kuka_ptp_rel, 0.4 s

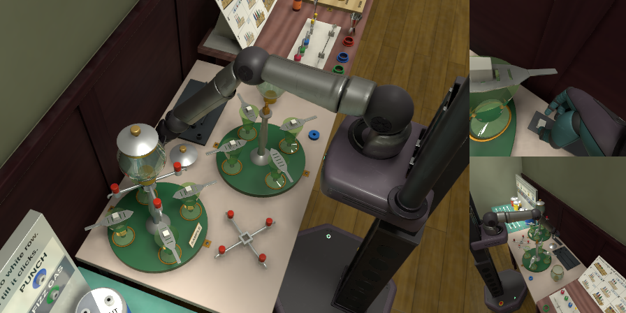R joints 1 93 14 49 59 10 -72, 720 144 43, -6 22 -97, 97 25 0, 13, tips 15 27 124, 15 67 125, 7 44 74, -10 41 66, -21 39 60. Torso joints 856. Base. Camera 70 818 1335, 25 -53 -81, -89 -45 2

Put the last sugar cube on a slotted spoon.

PTP_REL {A1 -0.18, A2 2.30, A3 -0.08, A4 -2.46, A5 -0.43, A6 0.52, A7 0.06}
GRIP(4.6)
SET_thumb({thumb_x 0.1, thumb_y 2.7, thumb_z 0.0})
SET_index({index_x 0.6, index_y -5.5, index_z 0.1})
